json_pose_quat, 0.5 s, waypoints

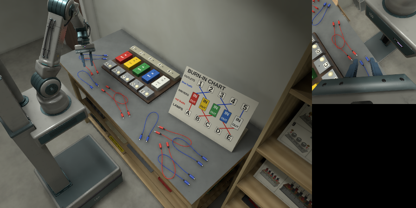R 351 118 174, -28 -45 -85, -85 53 0, 34. Base. Camera -138 -1042 1164, 44 49 -75, 74 -67 -1
{"arm": {"position": [0.351, 0.118, 0.174], "rotation": [0.243, 0.465, -0.841, 0.136], "gripper": 0.034}, "base": [0.000, 0.000, 0.000]}

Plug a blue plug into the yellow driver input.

{"arm": {"position": [0.325, 0.128, 0.063], "rotation": [0.297, 0.641, -0.644, 0.294]}}
